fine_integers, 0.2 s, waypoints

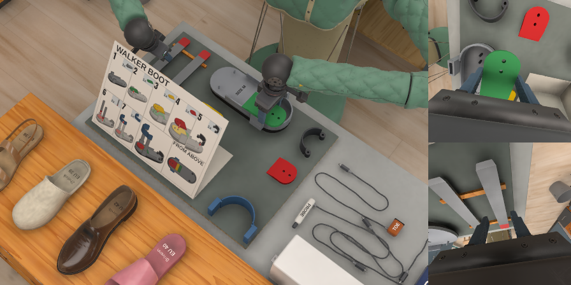R 603 -279 72, -42 7 -91, -15 -99 0, 48. L 656 139 144, 1 0 -100, 99 -15 1, 69. Camera 1565 444 1673, -42 -22 -88, -51 86 2
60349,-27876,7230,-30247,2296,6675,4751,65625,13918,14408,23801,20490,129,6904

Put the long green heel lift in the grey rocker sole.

60344,-27877,7194,-30256,2344,6639,4751,61261,13102,13071,23803,20508,80,6000
